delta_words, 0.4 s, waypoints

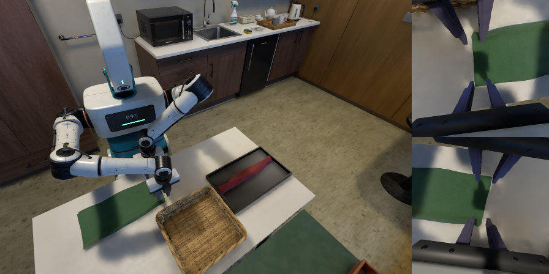R -172 835 480, -13 99 10, 83 5 55, 33. L -243 834 587, -5 100 -3, -83 -6 -55, 35. Base. Camera 1651, 2 69 73, 100 -3 0

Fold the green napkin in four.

R left 3 down 24 away 5 tipaway 0 close 5 L right 5 down 25 near 5 cw 1 close 7 B500500500
